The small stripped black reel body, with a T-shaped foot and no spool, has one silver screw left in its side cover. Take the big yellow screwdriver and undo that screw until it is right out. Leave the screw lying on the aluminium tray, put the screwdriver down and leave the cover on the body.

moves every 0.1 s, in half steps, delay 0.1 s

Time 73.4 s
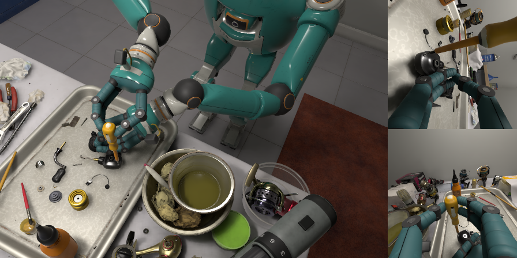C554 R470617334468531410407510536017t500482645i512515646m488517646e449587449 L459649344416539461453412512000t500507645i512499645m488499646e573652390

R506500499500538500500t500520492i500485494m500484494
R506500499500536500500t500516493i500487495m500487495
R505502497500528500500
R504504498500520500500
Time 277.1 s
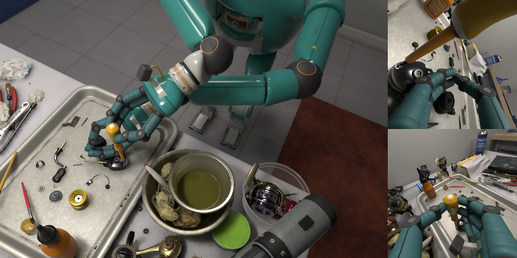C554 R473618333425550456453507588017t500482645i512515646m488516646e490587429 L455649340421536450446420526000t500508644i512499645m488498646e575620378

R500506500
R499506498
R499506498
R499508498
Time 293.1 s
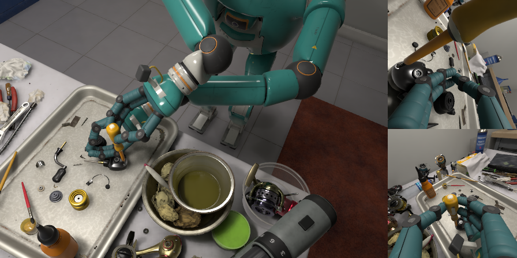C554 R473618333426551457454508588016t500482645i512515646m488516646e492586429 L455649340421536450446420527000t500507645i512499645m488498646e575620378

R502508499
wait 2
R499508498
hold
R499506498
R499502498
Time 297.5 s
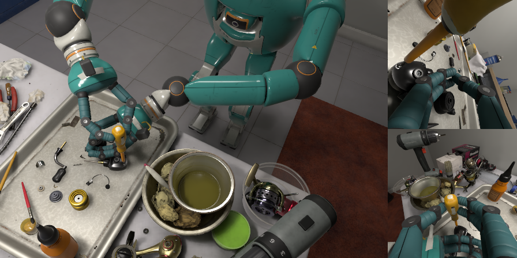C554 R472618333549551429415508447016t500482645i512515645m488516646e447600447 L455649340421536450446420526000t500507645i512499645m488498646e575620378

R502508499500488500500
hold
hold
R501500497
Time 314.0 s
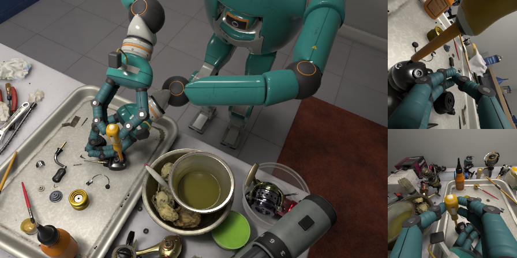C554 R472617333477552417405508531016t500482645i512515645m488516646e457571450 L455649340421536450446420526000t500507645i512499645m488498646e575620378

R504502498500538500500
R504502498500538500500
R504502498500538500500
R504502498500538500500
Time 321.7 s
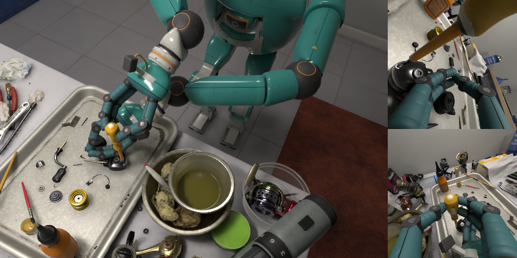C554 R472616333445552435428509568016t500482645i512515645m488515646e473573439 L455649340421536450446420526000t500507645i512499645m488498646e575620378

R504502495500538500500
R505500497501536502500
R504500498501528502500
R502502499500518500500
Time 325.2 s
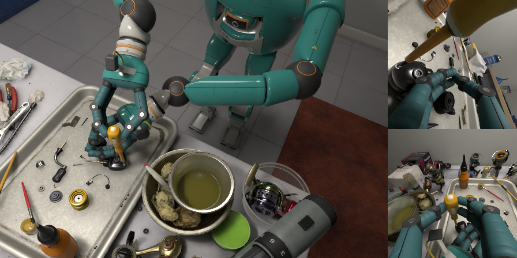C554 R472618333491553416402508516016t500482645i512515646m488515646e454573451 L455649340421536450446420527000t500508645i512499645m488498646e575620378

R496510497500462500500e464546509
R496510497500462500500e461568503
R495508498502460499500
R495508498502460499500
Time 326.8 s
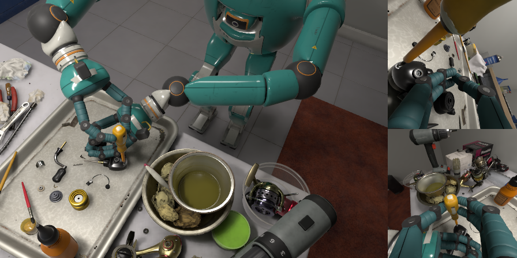C554 R472618333556553437422508438016t500482645i512515646m488516646e454600441 L455649340421536450446420527000t500508645i512499645m488498646e575620378

R496466502496504502500
R489442506493514504500
R481420515489522506500
R458432532493522504500
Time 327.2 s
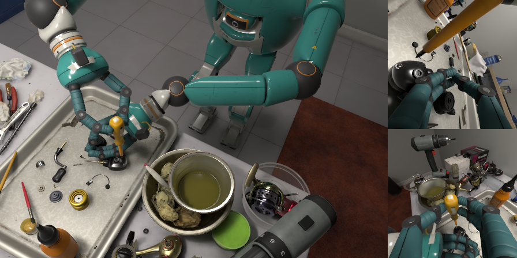C554 R471609333552553433419505441016t500482645i512515646m488516646e452595444 L455649340421536450446420526000t500508645i512499645m488498646e575620378

R436460545500516500500
R421482551504512495500
R419492552508512493500i500479490m500484493e463492550
R430504547512514489500e470490546
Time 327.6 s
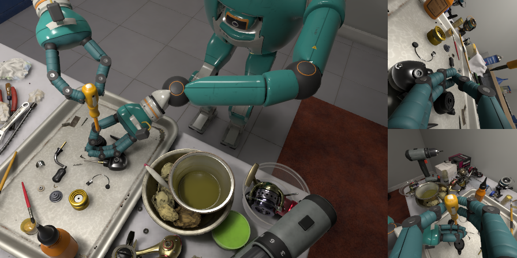C554 R459598342542552425412504453016t500482645i512515646m488516646e441590457 L455649340421536450446420527000t500508645i512499645m488498646e575620378

R448510542516516484500
R466518534521518479500
R480522527522518479500
R487524521522518479500
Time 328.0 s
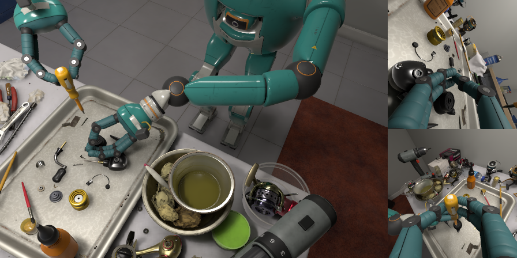C554 R447600352539556427408519465016t500482645i512515646m488515646e436588465 L455649340421536450446420527000t500508645i512499645m488498646e575620378

R487522521522520479500
R487522523522520479500
R486522524522518479500
R485522522521518477500
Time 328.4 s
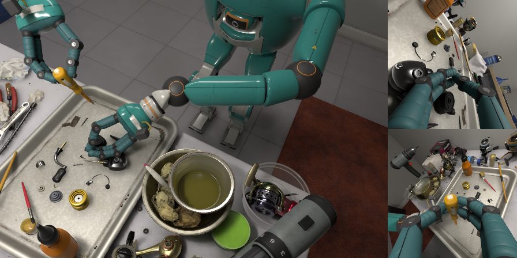C554 R444605357538561431409539484016t500482645i512515646m488515646e434588469 L455649340421536450446420527000t500508645i512499645m488498646e575620378

R485522522521520479500
R487522521521520479500
R488522520522520479500
R492522518522520479500
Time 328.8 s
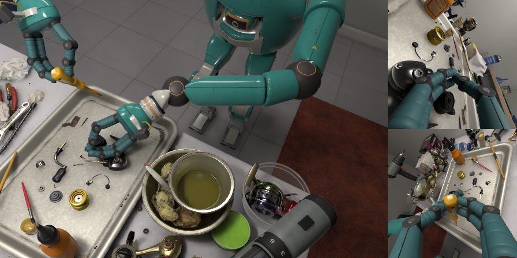C554 R441610362539565435416554504016t500482645i512515646m488515646e432588471 L455649340421536450446420527000t500508645i512499645m488498646e575620378

R497520515522522481500
R501520511521524484500
R502518508521524484500
R504520507522524481500
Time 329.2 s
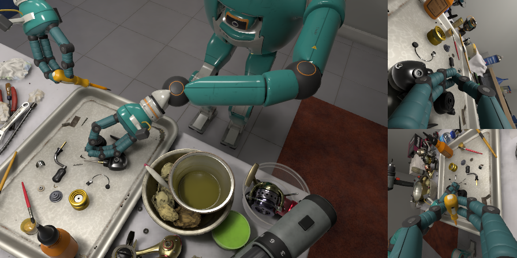C554 R440615366539570440428563527016t500482645i512515646m488515646e432588473 L455649340421536450446420527000t500508645i512499645m488498646e575620378

R504520507522524481500
R505520509521522484500e503492501 L500502500
R503518510521522484500e504486500 L502494499501500502500
R502520508523524483500e504494495 L502486499497504499500
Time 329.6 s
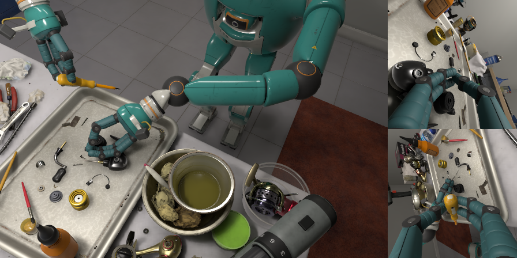C554 R441619368538574444444566549016t500482645i512515646m488515646e432587473 L455649340422536450446420526000t500508645i512499645m488498646e575620378

R505518509523524483500e504496495 L505476502494508497500
R503520510521524484500e501502497 L511472503487514493500
R503518510521524484500e502500499 L515470506483520489500t500498499
R503520510520524482500 L516470505479524487500
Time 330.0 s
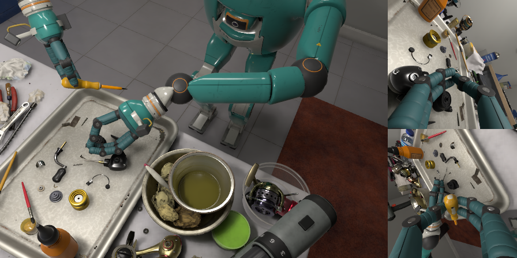C554 R441623370538578450463562569016t500482645i512515646m488515646e433586472 L457645340420536453446423534000t500507645i512497645m488498646e577615376

R503518510520524482500 L516478505479524487500i500501500
R503520510523524483500 L514488504479524487500
R504520507523524483500 L514494504480524484500
R504518507522524486500 L515498503480524484500t500501500i500499500m500499500
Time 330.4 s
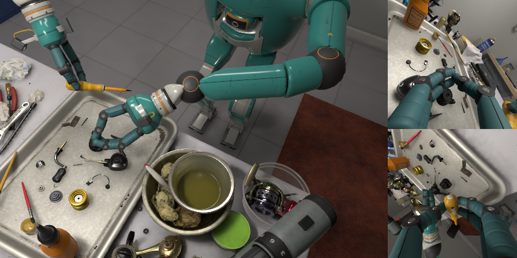C554 R442628372540580456485554583016t500482645i512515646m488515646e433586471 L460640342416538462447436555000t500507645i512498646m488498646e582606375

R504518507524524489500 L514498504479524487500t500503500i500495500m500495500
R505516504525524491500 L514498504479524487500t500505501i500493501m500493500e497436511
R505516504526524493500 L514498504481524486500t500505501i500493501m500493500
R505516504526524493500 L514496504481524486500
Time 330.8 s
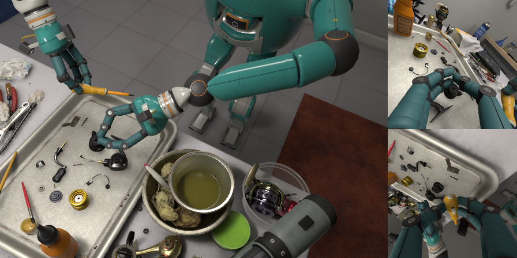C554 R443632374540584463506538592016t500482645i512515646m488515646e434586469 L463640343414541471452452574000t500509645i512494646m488494646e583594376

R505516504524524494500 L514496504478524485500i500497500m500497500
R505518504524526494500 L514496501478522485500i500498500
R505516504525526491500 L514498501481522486500t500501500i500498500m500498500
R505516504525524491500 L515504499481524486500
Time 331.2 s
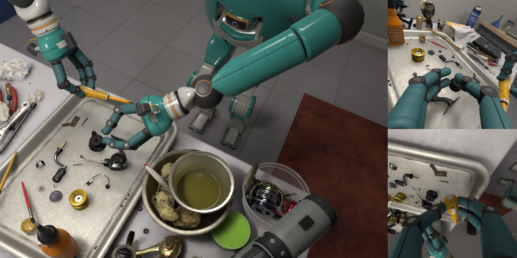C554 R444636375538588471526519595016t500482645i512515646m488515646e437586465 L466639343414547480463470588006t500513646i512489646m488489646e578579382

R505518504526524493500 L514506497478524485500t500501500e480480518
R505518504526524493500 L514506497478522485500i500499500e489490508
R505518504526524493500 L512506498480522484500t500501500i500499500m500499500e490494508
R504526503524522494500 L512506498480524484500
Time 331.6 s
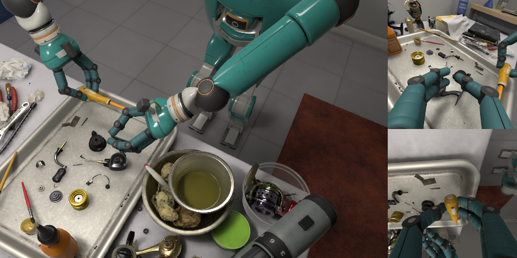C554 R445639376540590481544499590016t500482645i512515646m488515646e440587459 L469640343416553487477488597008t500514646i512488646m488488646e574574386

R504532503518520495500 L511506496479524487500t500501500i500499500m500499500
R503534501510512497500 L511506496479524487500i500499500
R501534502504504498500 L512506498479522487500t500501500i500498500m500499500
R500526500 L512506498479522487500i500499500
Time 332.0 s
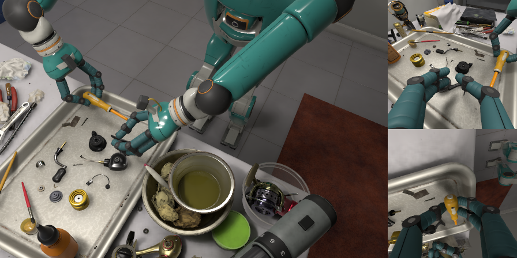C554 R446646377541590488556485582016t500482645i512515646m488515646e442590456 L472642342421561493495505600010t500514646i512487646m488487646e572573388

R500516500 L514506497481522486500t500501500i500499500m500499500
R500512500 L511504499483520486500
R500512500 L508504498488514491500
L504504498494508497500
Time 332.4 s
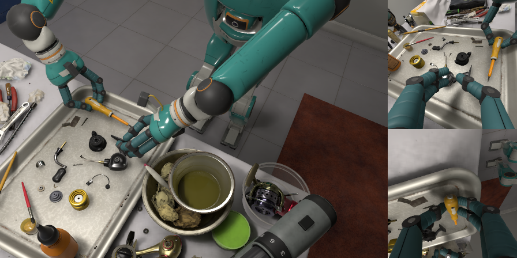C554 R446650377542590488556485582016t500482645i512515646m488515646e441592455 L475643342426568496513519597012t500515646i512486646m488486646e571573389

L502500499497502499500
hold
hold
hold
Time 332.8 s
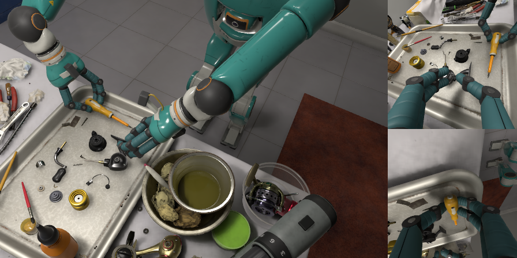C554 R446651377542590488556485582016t500482645i512515646m488515646e441593455 L476643342427569497516522596013t500516646i512486646m488486646e571573389

hold
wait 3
R501502502
R501504502
R500504500
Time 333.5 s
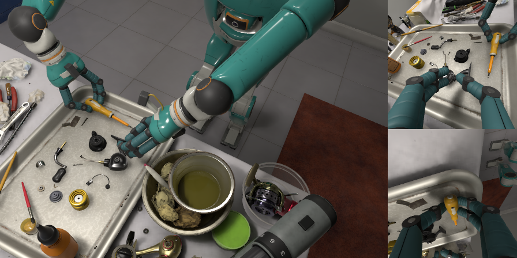C554 R446651377542590488556485582016t500482645i512515646m488515646e441593456 L476643342427569497516522596013t500516646i512486646m488486646e571573389

R500506500e504496495 Le500500500
hold
hold
hold
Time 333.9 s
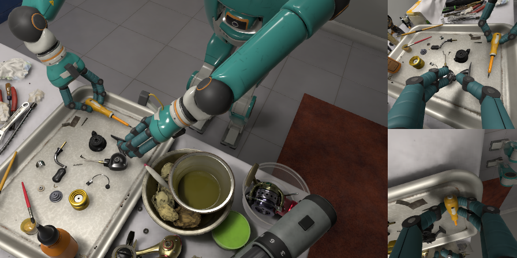C554 R446651377542590488556485582016t500482645i512515646m488515646e442592455 L476643342427569497516522596013t500516646i512486646m488486646e571573389

R500502500t500511496i500489496m500492497
R500500500t500499500i500499500m500499500
R500492500t500499500i500501500m500501500
R500484500t500498500i500503500m500503500
R500470500t500498500i500504500m500504500
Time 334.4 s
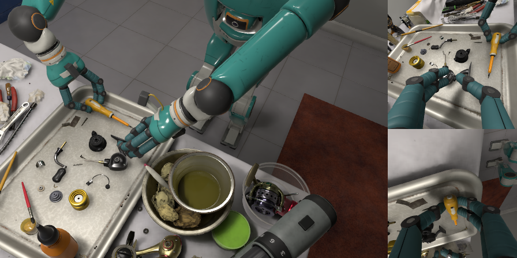C554 R446651377542590488556485582020t500480645i512516646m488516646e442591455 L476643342427569497516522596013t500516646i512486646m488486646e571573389

R500462500t500496500i500506500m500506500
R500474500
R500492500
Ri500502500
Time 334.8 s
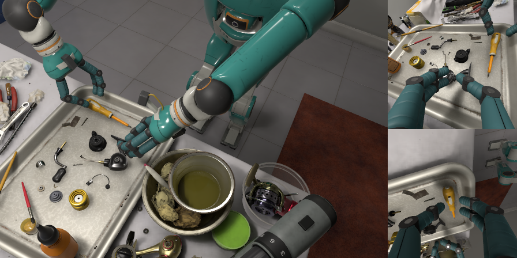C554 R446645377542590488556485582028t500476645i512522646m488522646e442589456 L476643342427569497516522596013t500516646i512486646m488486646e571573389

Rm500501500
R502500499500498500500
R501496497496492502500 L500500504498496501500
R498490496491486505500 L500498509497490504500t500503500i500497500m500497500
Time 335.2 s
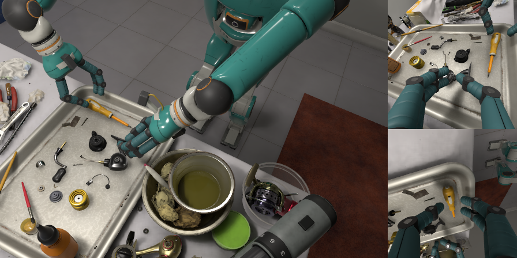C554 R446644377542590488555485582031t500476645i512523646m488523646e442589455 L476643342427569497516522596013t500516646i512486646m488486646e571573389

R497484495488478507500t500503499i500498500m500498500 L501494513498484505500
R496482493484472509500t500502500 L501492515497480506500t500504500i500496500m500496500
R496482493482470510500t500504499i500498500 L502494517494478506500t500504500i500496500m500496500
R496480493482470510500t500501501i500498501m500498501 L502494517494478506500t500504500i500496500m500496500
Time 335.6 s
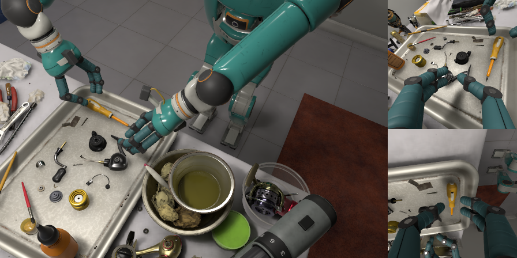C554 R446642376539591487542495591028t500477645i512522646m488522646e443588455 L476642344426566487504524597018t500519646i512483646m488483646e573568390

R496478493482470510500t500503500i500497500m500498500 L502492517497478506500t500504500i500495500m500495500
R496480493483470507500t500501500m500498500 L503494514497478506500t500504500m500496500
R496482493483470507500t500504499i500497499m500497499 L503494514497478506500t500505500i500495500m500495500
R496482493482470510500t500501500i500498500m500498500 L504498511497478506500e512500493
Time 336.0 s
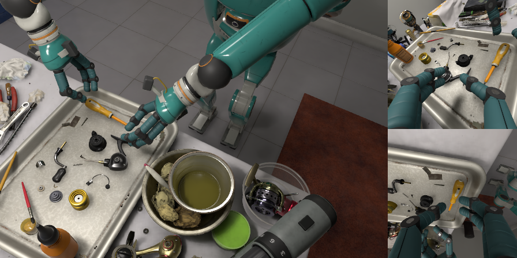C554 R445637374537592483520510597023t500480645i512520646m488520646e443586456 L476641347427562472487528595028t500523646i512478646m488478646e576563392

R496480493482470510500t500502500i500498500m500498500 L506500506494478506500t500505500i500494500m500494500e518512483
R497480490482470510500t500500501 L508502502494480506500i500496500e520520478
R499486489484470509500t500502500m500499500 L505500502497480506500t500505500i500494500m500494500e514520481
R499490487485470510500t500499500i500501500m500501500 L505498502497478506500i500496500e510524481
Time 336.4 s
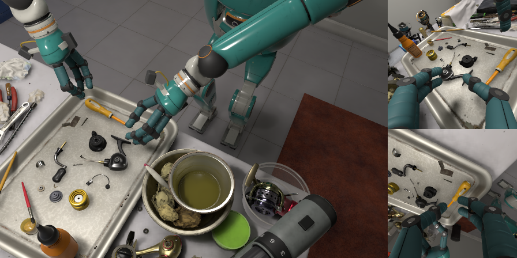C554 R444633372534592479496523597019t500482645i512518646m488518646e443585456 L478640349430557458470530591039t500529646i512472647m488472646e579565389

R501494486486468512500t500499500i500500501m500499500 L505500502495478507500t500506500i500494500m500495500e509528479
R503496485486468512500t500499500i500501500m500501500 L507502501495478507500t500504500i500497500e506526483
R503496485486470512500t500504499i500498499m500498499 L505498502495478507500t500506500i500494500m500494500e501526486
R503496485486470512500t500501500i500498500m500499500 L504500503496478505500t500504500i500496500m500496500e497530486
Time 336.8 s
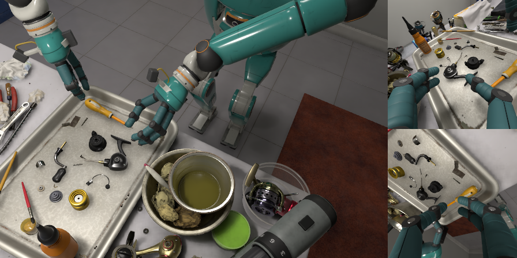C554 R444631369532592477471532590020t500481645i512518647m488518646e445585454 L479640348435552445454531583050t500534646i512467647m488467646e581570385

R502494483486468512500t500502500i500497500m500498500 L505500502496478505500t500506500i500494500m500494500
R502496483486468512500t500500501i500499501m500499501 L505502502495480507500t500503500i500496500
R501496486486470512500t500502500i500499500m500499500 L504500503495480507500t500506500i500494500m500494500
R501496486486470512500t500500501m500499500 L505500502495478507500t500504500i500496500
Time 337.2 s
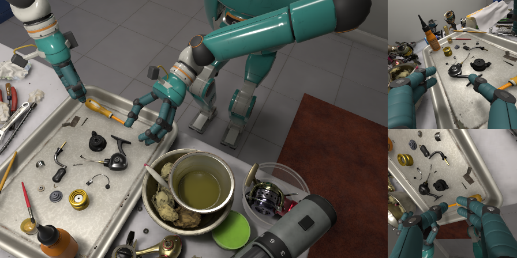C554 R444630366529592475447537577016t500483645i512515646m488516646e447586452 L481640349443547433440532573061t500540646i512461647m488461646e579575383

R501496486488468511500m500499500 L505500502495478507500t500506500i500494500m500494500
R503496485488468511500t500501500m500501500 L505500502496478505500i500496500m500496500
R503498485486470512500t500500499m500499500 L505500502496478505500t500506500i500494500m500494500
R501496486485470510500i500499500 L505500502495478507500t500504500i500496500m500496500e467502516
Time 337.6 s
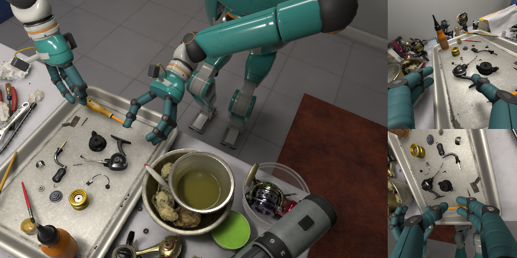C554 R445629362527592472428538558015t500484646i512515646m488516646e449586450 L482639349453542423427531561073t500546646i512456647m488456646e574576385

R503496485486470512500 L505500502495478507500t500506500i500494500m500494500
R505498484486470512500 L505498502496478505500t500503500i500496500m500496500
R506498483489468513500 L505500502496478505500t500505500i500494500m500494500
R509500484490468515500 L503500501495478507500t500503500i500497500m500497500
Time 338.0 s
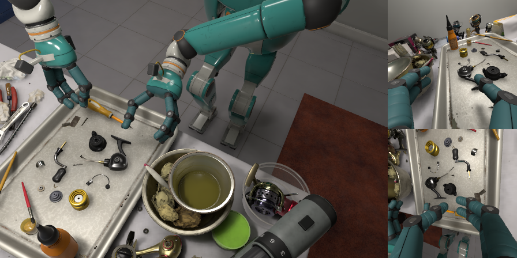C554 R446628359525591468413536535014t500484645i512515646m488515646e450587449 L484639349465538414417529547085t500552646i512450647m488450646e567577388

R514502483490470515500 L503502501495478507500t500506500i500494500m500494500
R512502484490470515500 L502502499496478505500t500503500i500498500m500498500
R514502483490470515500 L499504498496478505500t500506500i500494500m500494500
R514500483488470516500 L497506495495478507500t500502500i500497500m500497500
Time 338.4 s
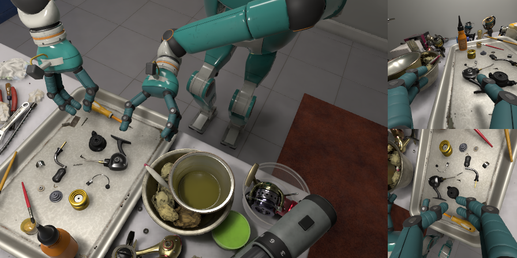C554 R448629355523592467404527510014t500484645i512514646m488515646e452587446 L485639349478533408409527531095t500557646i512445647m488445647e561581391

R514500483488468516500 L495508496495480507500t500506500i500494500m500494500
R514500483490468515500 L495508496497480506500
R514502483490470515500 L495508496496478505500
R512502484490470515500 L497506495494478506500
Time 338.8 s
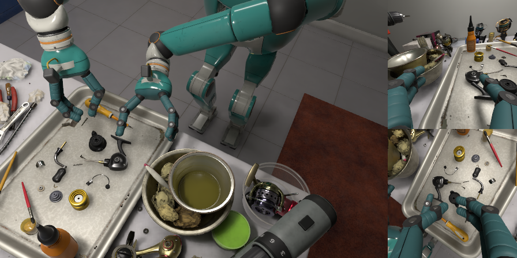C554 R451629351520591465402516485014t500484645i512514646m488515646e454588444 L484641348492529405404523516106t500562646i512439647m488439647e554586394

R512502484490470515500 L495506496495478507500
R514502483489470517500 L496508493495478507500
R514502483489468517500 L494512489496482505500
R515502485490468515500 L495516487497486504500
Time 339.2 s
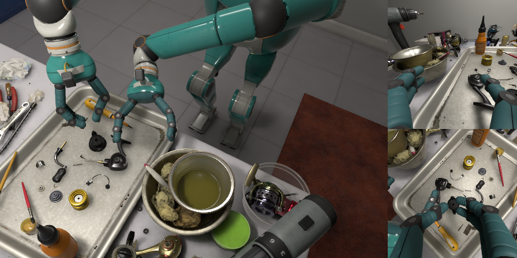C554 R454629348517591462407502462014t500484645i512514646m488515646e456588443 L484642346507525404402518498108t500564646i512438647m488438647e547594399

R515504485490470515500 L498516488
R518506483491470516500 L500514491
R523508480490472519500e510498492
R530512479490472519500e510498492
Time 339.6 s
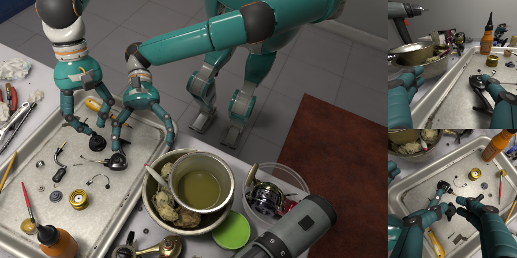C554 R457630344516590459420487442014t500484645i512514646m488515646e457589441 L483645344513525404402517491108t500564646i512438647m488438647e544599401

R531514481490472519500e508500493
R530516479490472519500e508504493
R530514479491472521500e510506490
R532512480491472521500e513502491
